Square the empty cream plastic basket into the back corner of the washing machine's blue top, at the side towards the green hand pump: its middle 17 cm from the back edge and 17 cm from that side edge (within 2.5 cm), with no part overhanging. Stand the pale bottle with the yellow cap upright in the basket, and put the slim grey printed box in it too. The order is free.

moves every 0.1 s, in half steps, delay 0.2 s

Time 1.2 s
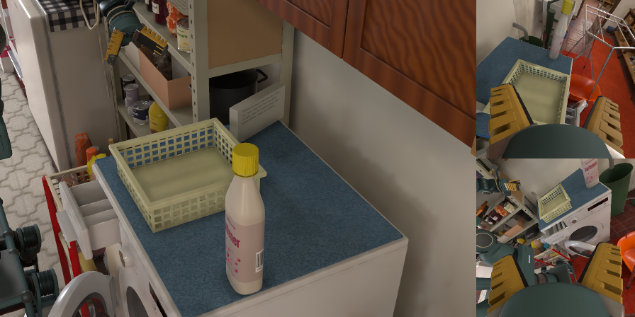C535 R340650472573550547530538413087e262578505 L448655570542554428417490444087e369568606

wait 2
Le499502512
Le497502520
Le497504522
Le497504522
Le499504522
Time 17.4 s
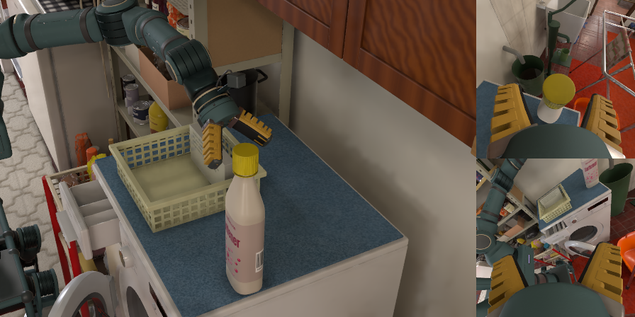C535 R340650472573550547530538413087e262578505 L506658477550560437422500438080e438638581

hold
hold
L500500500500500500460
L500500500500500500460
L500500502500500500460
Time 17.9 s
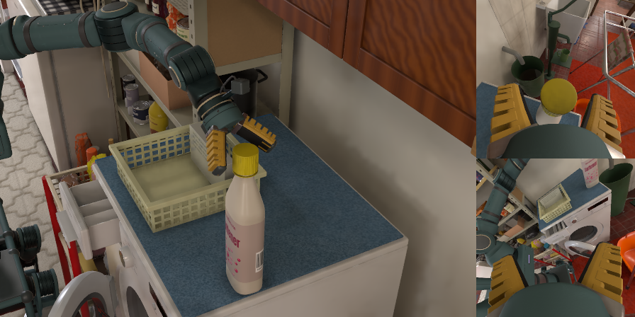C535 R339650472573550547530538413087e262578505 L507659475550559437422500438080e438640577

L500500500500500500460
L500500500500500500460
L500500500500500500490
L500500500500500500490
L500500500500500500490
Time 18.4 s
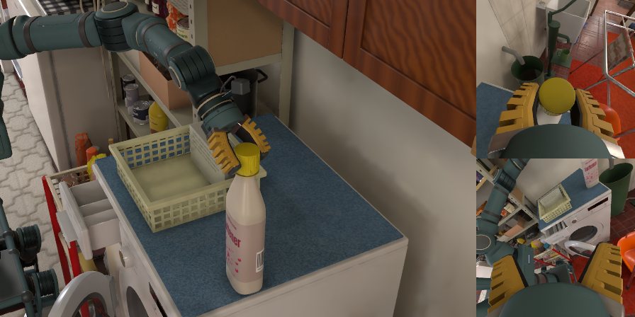C535 R340650472573550547530538413087e262578505 L507659475550559437422500438043e438640577

L500496500500500500490
L500476502500500500490
L496448507
L488416518500504500500
L478400532500506500500
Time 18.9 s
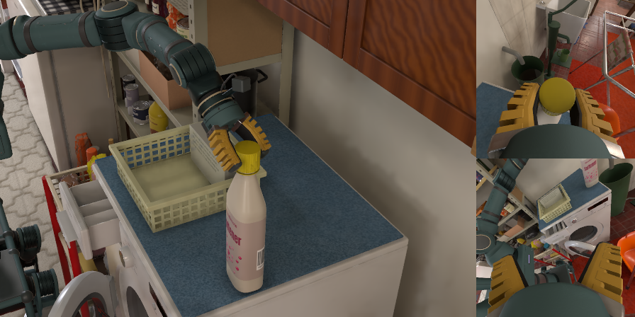C535 R340650472573550547530538413087e262578505 L507657476550560437422500438043e438640577

L470396548500506500500
L461412560498506500500e491448570
L451438576500508500500e487452598
L441468589500508500500e484464616
L439490598500508500500e478472624
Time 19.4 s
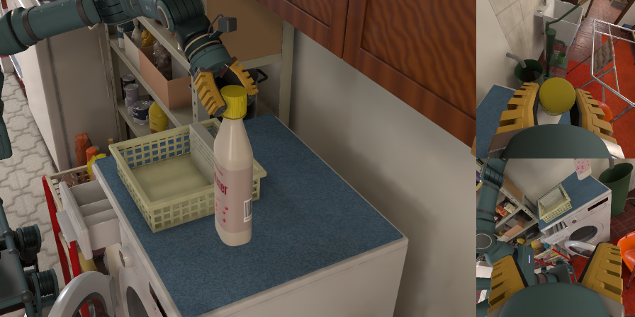C535 R340650472573550547530538413087e262578505 L500634487547559434419500441043e436628587

L436502602500508500500e472480625
L434506601500508502500
L435506599500506502500
L437506600500506502500
L438506596500506500500
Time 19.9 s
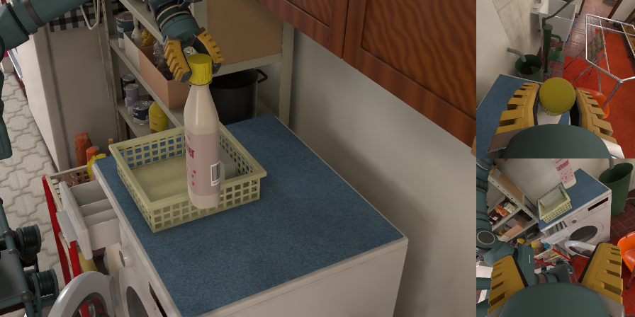C535 R340650472573550547531538413087e262579505 L484632512543559432415500447043e430621617

L443504589500506500500
L450504578500506500500
L463502559e472526557
L476502539500504502500e483522537
L489502520e491512518
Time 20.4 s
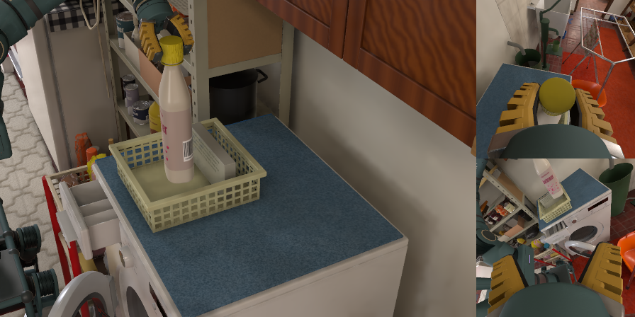C535 R340650472573550547531538413087e262579505 L469633534540559430413501451043e418622642

Le496504507
hold
L500498500
hold
L500502502
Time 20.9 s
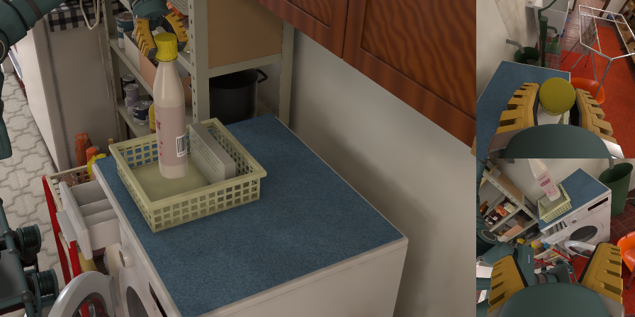C535 R340650472573550547530538413087e262578505 L467634537539559429412500452043e416625647

L500522500
L500548500
L500572500
L500584502e503532511
L500576502e504530509
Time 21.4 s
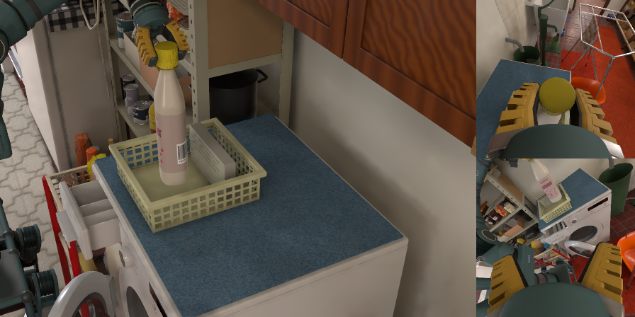C535 R340650472573550547530538413087e262578505 L467640537539559429412500452043e416626648

L500560500e505526505
L498544500
L498532501
L500516502
hold
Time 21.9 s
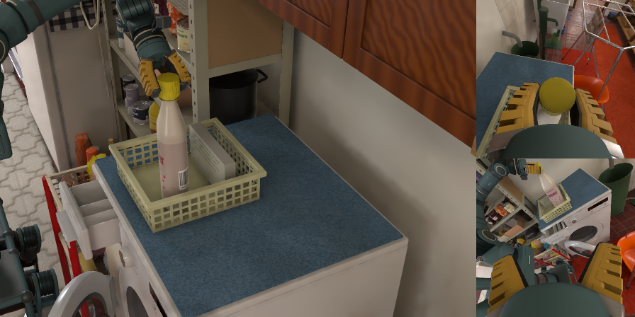C535 R340650472573550547530538413087e262579505 L467657537539559429412500452043e417633650

hold
L500500500500500500531
hold
hold
hold
